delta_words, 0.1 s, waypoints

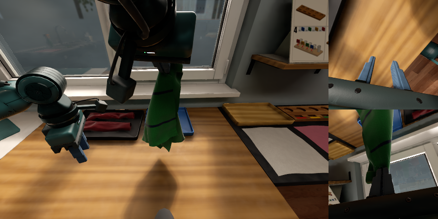R -1 74 277, 15 60 78, -98 -1 20, 2. L -238 306 226, 0 100 -1, 35 0 -94, 36. Base. Head 0 34. Camera 457, 0 56 83, 100 0 0

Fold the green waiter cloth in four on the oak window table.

R left 6 down 4 near 6 tipnear 4 cw 6 tipleft 1 close 2 L right 0 tipaway 0 B500500500 E499500
